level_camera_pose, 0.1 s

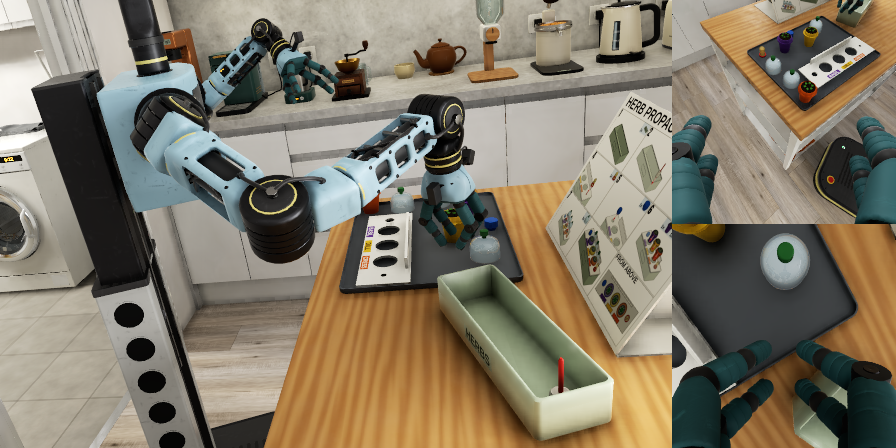R 147 429 892, 10 99 12, 78 -1 -63, 19, tips 19 -17 131, 19 18 131, -19 17 131, -19 -17 131. L -96 246 1501, 50 66 -56, -72 -3 -69, 112, tips 19 66 131, 19 -66 131, -19 -66 131, -19 66 131. Camera 1385, -6 39 92, 99 15 0
R537607473510599512578499437019t500500500i500500500m500500500r500500500 L476562625550566444428497431112t500500500i500500500m500500500r500500500

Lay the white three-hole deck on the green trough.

R528609488504600508589500455019
